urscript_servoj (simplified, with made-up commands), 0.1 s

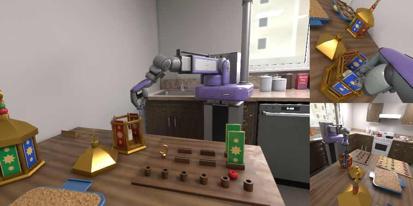R joints 6 93 63 -26 -62 42, 687 -126 1042, 3 -3 -100, 73 -68 4, 0, tips 15 42 121, 23 55 121, 6 54 123, -8 28 64, -17 31 56. Torso joints 711. Base. Camera 1231 412 1200, -76 -62 -19, -62 78 -6
servoj([0.1042, 1.6224, 0.063, -0.4452, -1.0860, 0.7416])
rq_move(255)
set_thumb([0.015, 0.042, 0.121])
set_index([0.023, 0.055, 0.121])
set_middle([0.006, 0.054, 0.123])
set_ring([-0.008, 0.028, 0.064])
set_little([-0.017, 0.031, 0.056])
set_torso([0.711])
set_base([0.000, 0.000, 0.0000])

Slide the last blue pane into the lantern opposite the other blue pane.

servoj([0.1049, 1.5767, 0.062, -0.4554, -1.0444, 0.7643])
set_thumb([0.023, 0.088, 0.083])
set_index([0.018, 0.029, 0.107])
set_middle([0.003, 0.025, 0.103])
set_little([-0.016, 0.031, 0.058])
